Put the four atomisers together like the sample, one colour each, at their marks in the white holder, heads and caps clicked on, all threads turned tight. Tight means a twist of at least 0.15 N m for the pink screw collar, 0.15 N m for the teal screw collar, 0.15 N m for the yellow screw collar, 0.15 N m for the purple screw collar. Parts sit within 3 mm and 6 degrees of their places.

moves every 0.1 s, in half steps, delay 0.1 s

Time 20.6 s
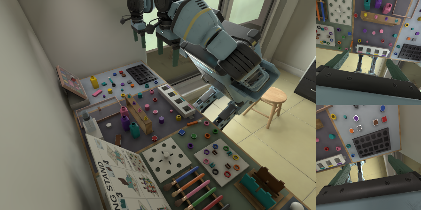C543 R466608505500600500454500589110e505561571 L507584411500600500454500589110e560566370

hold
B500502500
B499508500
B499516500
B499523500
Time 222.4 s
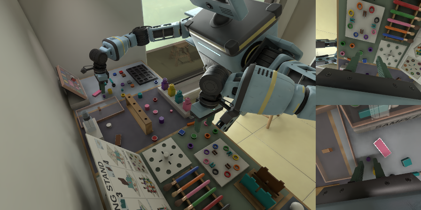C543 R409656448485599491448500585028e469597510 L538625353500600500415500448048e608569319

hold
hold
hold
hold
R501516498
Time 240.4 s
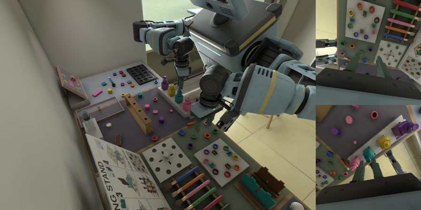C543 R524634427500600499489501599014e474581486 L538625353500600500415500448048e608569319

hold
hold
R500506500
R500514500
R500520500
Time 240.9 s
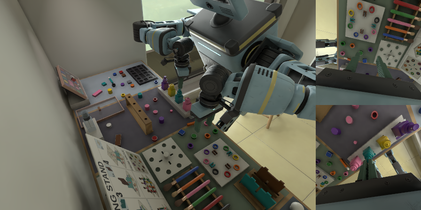C543 R524634427500600499489501599003e474582486 L539625353500600500415500448048e608569319

R500520500
R500526500
R500532500502500499500
R500532500
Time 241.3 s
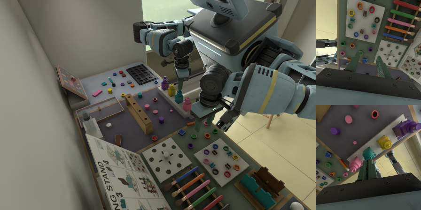C543 R524636427499600499489501599003e474583486 L539625353500600500415500448048e608569319

R500530500
hold
hold
R500514500 L491508512498490499480
R499496502 L484516531498480499500
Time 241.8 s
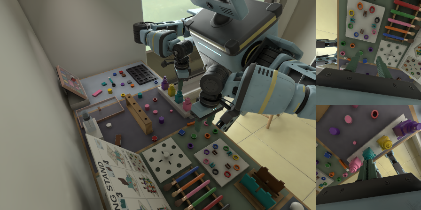C543 R524637427500600499489500599003e474583486 L539625353500600500415500448048e608569319

R495474503 L473526555497466497500
R485456509 L466532576495452495500e407474515
R453460523 L461538587495446495500e390476525
R418470537 L458540588495444495500e388480533
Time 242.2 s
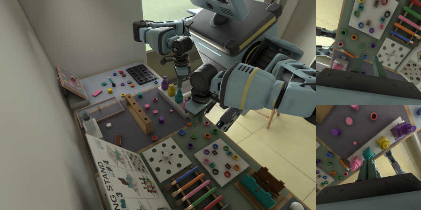C543 R523632428500600500489500599003e473581488 L534630364503600498430500429028e594566321

R395484547 L458540588497444495500e387490543
R385492551 L460540591498444493500e393500544
R385496553 L462540589500444494500e400504552
R383496552 L460540589500442494500
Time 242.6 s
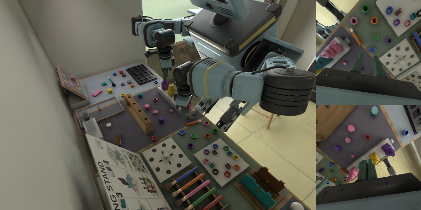C543 R502628438500600500489500599003e469580507 L525639383509600497465500406028e570564330

R385498553e503500585 L460540589500444494500
R392498550 L463538587500446494500
R415498540 L467540580502450494500
R446498525 L470540569501458496500
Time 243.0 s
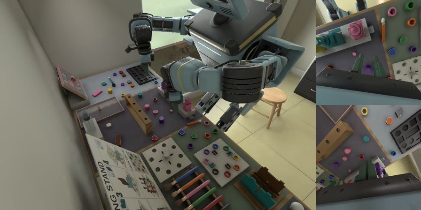C543 R477627449501600500489500599003e470581525 L517648403515599500506500400028e550566344

R475498510 L481532542501474498500
R493500502 L493526519502488499500
L499514504502496501500
L500504500
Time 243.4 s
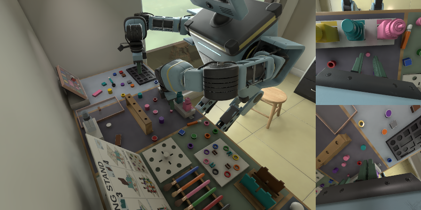C543 R470627453500600500489500599003e470582529 L512656413517598505528500404028e542572351

hold
R500500500 L500500500500500500500
hold
hold
L498516499
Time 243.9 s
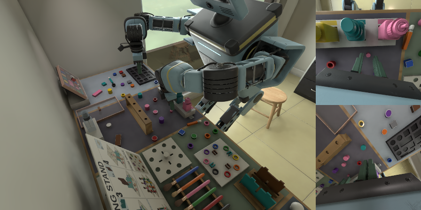C543 R470627453500600500489500599003e470582529 L512656413516599505528500404028e542572351

L498534499
L499540498
L501536498
L500522500
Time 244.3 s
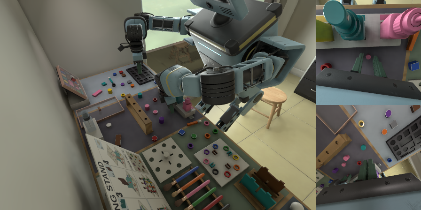C543 R470627453500600500489500599003e470581529 L512662413517598505528500404028e541576352

hold
hold
L500500500500500500480
hold
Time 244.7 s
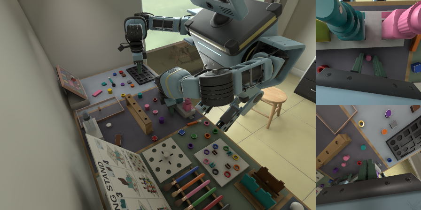C543 R470627453500600500489500599003e470581529 L512664413517599505528500404027e541578352

hold
hold
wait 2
L500478500
L500450500e507466496
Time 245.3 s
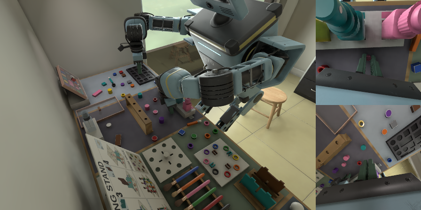C543 R470627453500600500489500599003e470581529 L512664413517598505528500404014e541578352

L502416501e516444494
L508388500
L528380497
L549392496
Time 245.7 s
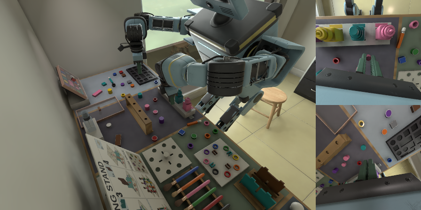C543 R470627453500600500489500599003e470581529 L513644413516599505528500404014e545567350

L576428495
L592466495
L571498496e532484479
L540514498
